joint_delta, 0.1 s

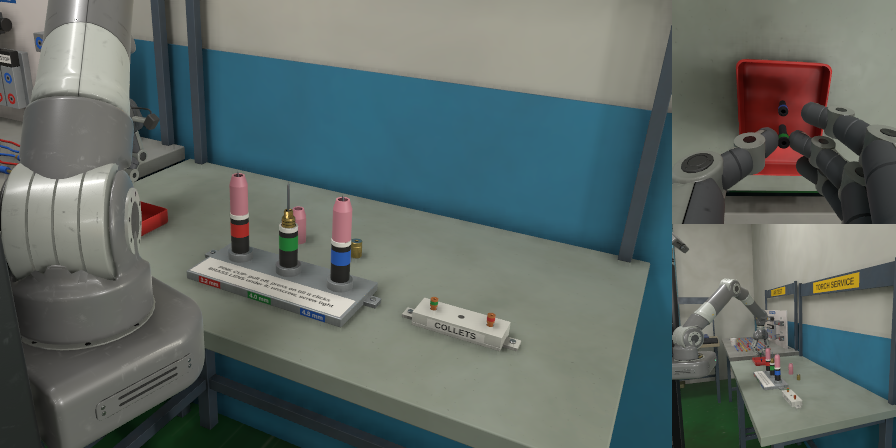R joints -46 41 13 83 -27 69 -151, 423 508 87, -3 -1 -100, -98 -21 3, 9, tips 0 -17 176, 30 25 178, 0 15 178, -30 25 178. Torso joints 716. Camera -243 -601 570, 70 58 -41, 65 -76 3

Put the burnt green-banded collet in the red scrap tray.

R497526501498502471517491t500502499i500499500m500496499r500499500
